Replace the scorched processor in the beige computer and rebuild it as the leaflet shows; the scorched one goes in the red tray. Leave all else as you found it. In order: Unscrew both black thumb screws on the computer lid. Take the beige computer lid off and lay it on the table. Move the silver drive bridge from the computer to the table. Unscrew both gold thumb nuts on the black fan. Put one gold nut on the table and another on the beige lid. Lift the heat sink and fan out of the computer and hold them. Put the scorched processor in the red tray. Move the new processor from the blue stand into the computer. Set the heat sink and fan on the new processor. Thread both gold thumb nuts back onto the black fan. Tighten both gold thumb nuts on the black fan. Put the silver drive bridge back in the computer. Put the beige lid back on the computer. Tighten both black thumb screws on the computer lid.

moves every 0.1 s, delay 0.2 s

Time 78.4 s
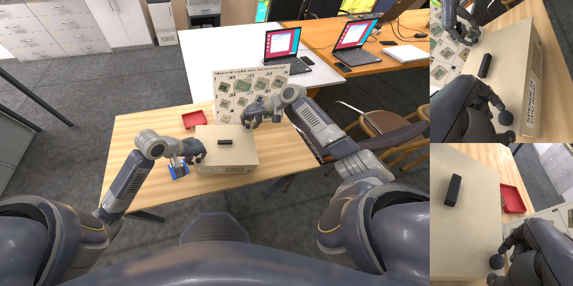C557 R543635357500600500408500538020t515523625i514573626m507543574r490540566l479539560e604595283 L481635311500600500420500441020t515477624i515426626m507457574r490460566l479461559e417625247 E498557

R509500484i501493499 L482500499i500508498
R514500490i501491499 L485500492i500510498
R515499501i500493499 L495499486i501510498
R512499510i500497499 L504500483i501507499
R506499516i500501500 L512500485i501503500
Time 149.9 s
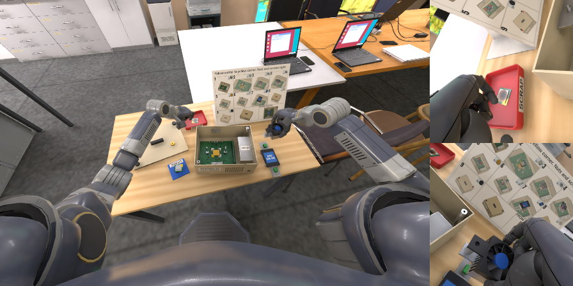C557 R570625345500600500472500596034t516514625i516579625m506546563r490543556l478542550e622586256 L460652373491599510431501427031t516485608i516422608m506456574r490459565l478460559e418612278 E498557

L492495482500519500500
L491495483500519501500
L491496482500519501500
L492496481500519500500
L494498481500519500500
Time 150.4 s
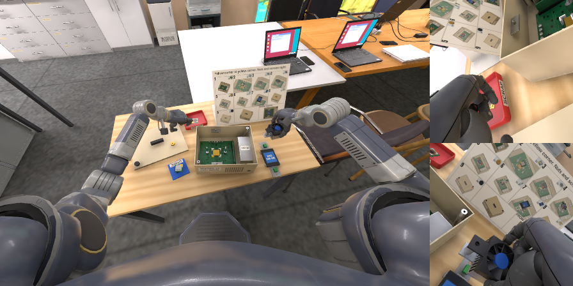C557 R570625345500600500472500596034t516514625i516579625m506546563r490543556l478542550e622586256 L456650363494599514410500457031t516485608i516422608m506456574r490460566l478460559e413612275 E498557

L496499481501519500500
R500499499 L498500480501518500500
L499501480500518500500
L499502480500519500500e495496501
L499502480500519500500e495496501
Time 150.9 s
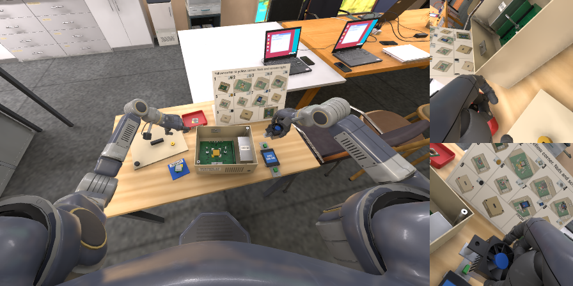C557 R570625345500600500472500596034t516514625i516579625m506546563r490543556l478542550e622586256 L454649353499599517400501492031t516485608i516422608m506456574r490460566l478460559e411612273 E498557

L499501480500519500500e497497501
L499501481501519499500e497497501
L499501481501519499500
L499502480500518500500
L500501480500518500500
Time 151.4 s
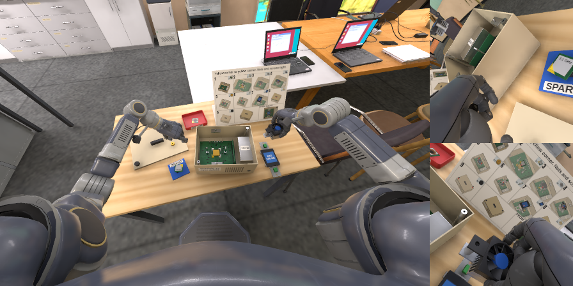C557 R570625345500600500472500596034t516514625i516579625m506546563r490543556l478542550e622586256 L454650343506598517404501528031t516485608i516422608m506456574r490460566l478460559e408611272 E498557

L500501481501519500500
L499502481501519500500
L499502481500519500500
L499501480500519499500
L500501481500518499500e496496501
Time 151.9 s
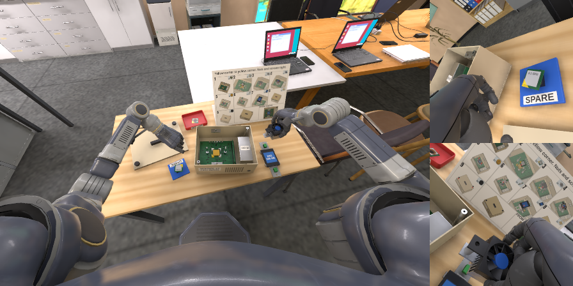C557 R570625345500600500472500596034t516514625i516579625m506546563r490543556l478542550e622586256 L454651332512598516420500560031t516485608i516422608m506456574r490460566l478460559e408610272 E498557

L500502481501518500500e491491503
L500502482501519500500e487485506
L501503484500519499500e487482510
L502505486500519499500e490481512
L503506488500519500500e497487512
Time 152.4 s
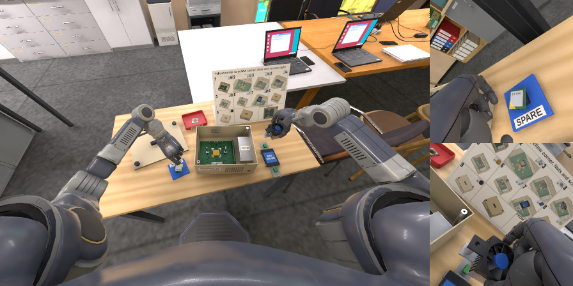C557 R570625345500600500472500596034t516514625i516579625m506546563r490543556l478542550e622586256 L455652322518598511447500585031t516485608i516422608m506456574r490460566l478460559e403605274 E498557

L503507489500518500500e500488513
L504507490500518499500e500487514
L503506491500517499500e503491512
L502504494500510500500
L500501497500503500500
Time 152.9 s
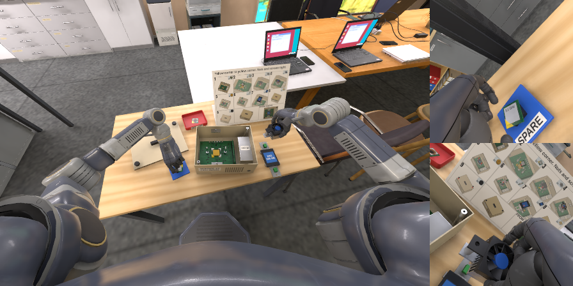C557 R570625345500600500472500596034t516514625i516579625m506546563r490543556l478542550e622586256 L457656316522598504480500598031t516485608i516422608m506456574r490460566l478460559e402598280 E498557

hold
hold
L500507497500504500500
L501515494500508500500
L501518495
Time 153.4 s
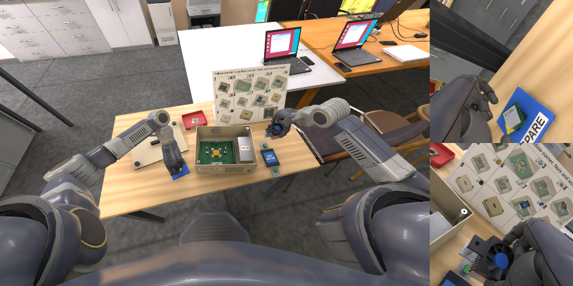C557 R570625345500600500472500596034t516514625i516579625m506546563r490543556l478542550e622586256 L457657315522597503487500599031t516485608i516422608m506456574r490460566l478460559e403598281 E498557

L500516498
L500510499
hold
hold
hold
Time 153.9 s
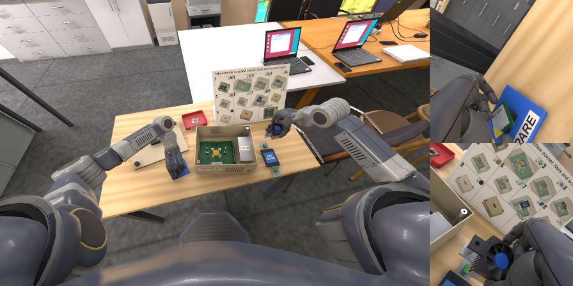C557 R570625345500600500472500596034t516514625i516579625m506546563r490543556l478542550e622586256 L458665314522597501493500600031t516485608i516422608m506456574r490460566l478460559e405601281 E498557

Lt501492499i501508500
Lt501494500i500501500
Lt500496499i500503499m500500498r500500498l501500499
Lt501497499i501505500m500500501r500500501l501500501
Li501505500m500500501r500500501
Li501505500r500500501
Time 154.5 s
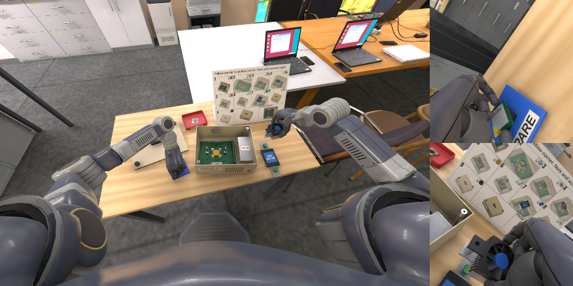C557 R570625345500600500472500596034t516514625i516579625m506546563r490543556l478542550e622586256 L458665314522597501493500600023t516480607i516426607m506456573r490460565l479460559e405601281 E498557

Lt500501499i500500499
Rt501530493 Lt499498499i500503499m500500497r500500497l500500498
hold
Lt500496499i500504499m500500497r500500497l500500497
L500499499i501504499m500500497r500500497l501500497
L500494499500496500500m500500497r500500497
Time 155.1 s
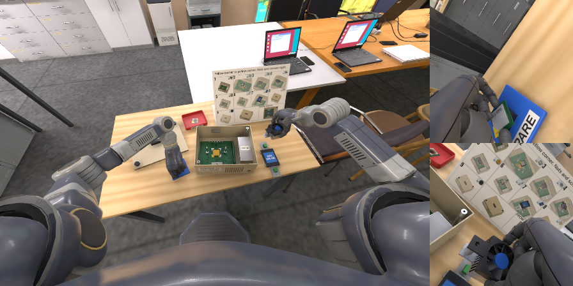C557 R570625345500600500472500596034t515514625i516579625m506546563r490543556l478542550e622586256 L458665314522598501493500600020t516478606i517429607m506456571r490460563l479460557e405600281 E498557

L500489499500491500500m500500497r500500497l501499498
L500486499500486499500t500497500i500504499m500500497r500500497l500500498
L500484499500483499500e489500488
L500483499500482500500m500500497r500499498l500500498
L500483499500481500500
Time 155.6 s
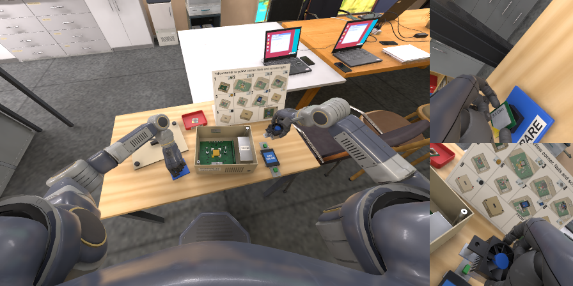C557 R570625345500600500472500596034t515514625i516579625m506546563r490543556l478542550e622586256 L458659314522597505474501596020t517478607i517430607m506456567r490460559l479460554e401601276 E498557

L501483499500481500500
L501483499500481500500
L501484499500481500500m500499499r500499499l500499499
L501484499500482500500
L501484499500482500500e494502485
